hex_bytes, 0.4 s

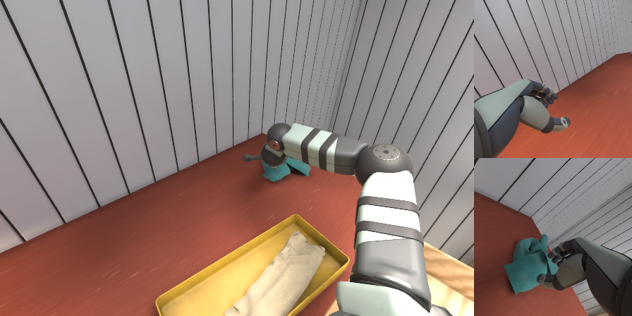R 140 463 665, 12 93 34, 32 -36 87, 35, tips 12 15 104, 18 63 106, 3 63 105, -11 64 102. L -447 400 72, 37 76 53, 40 38 -83, 40, tips 13 -13 104, 18 -66 105, 3 -66 106, -11 -66 102. Base. Head -42 34. Camera 1403, 0 56 83, 100 0 0

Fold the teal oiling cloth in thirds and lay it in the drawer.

8DB7648A77096C7AA38F08008008008008008008008008008008008007FB8017FE800800800808800800800800800800800800800800800800800800800800800
